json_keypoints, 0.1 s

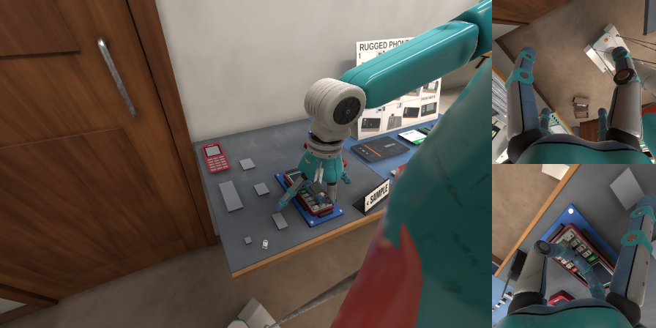R 199 -347 828, -15 1 -99, 91 -40 -14, 2, tips 0 -8 111, 95 0 110, 0 8 112, -93 0 111. L 452 199 1199, 0 0 -100, 0 -100 0, 126, tips 0 73 123, 73 0 123, 0 -73 123, -73 0 123. Base. Head -45 43. Camera 134 -59 1163, 52 -52 -68, -71 -71 0
{"right": {"points": [216.6, -348.4, 946.3, 188.7, -342.4, 829.2, 208.9, -351.4, 826.1], "thumb": [0.0, -7.8, 111.4], "index": [94.7, 0.0, 110.0], "middle": [0.0, 7.9, 111.7], "ring": [-93.5, 0.0, 111.0]}, "left": {"points": [452.1, 199.6, 1318.9, 451.8, 126.4, 1199.0, 451.8, 272.5, 1198.8], "thumb": [0.0, 72.7, 123.1], "index": [72.8, 0.0, 123.1], "middle": [0.0, -72.8, 123.1], "ring": [-72.8, 0.0, 123.1]}, "base": [0.0, 0.0, 0.000], "head": [-0.784, 0.751]}

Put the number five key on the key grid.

{"right": {"points": [217.1, -348.3, 946.2, 188.4, -341.9, 829.2, 210.4, -351.7, 825.8], "thumb": [0.0, -9.3, 111.4], "index": [95.2, 0.0, 109.6], "middle": [0.0, 10.0, 111.7], "ring": [-93.4, 0.0, 111.0]}, "left": {"points": [452.3, 199.6, 1318.8, 452.0, 126.4, 1198.9, 452.0, 272.5, 1198.7]}, "base": [0.1, 0.0, 0.000]}
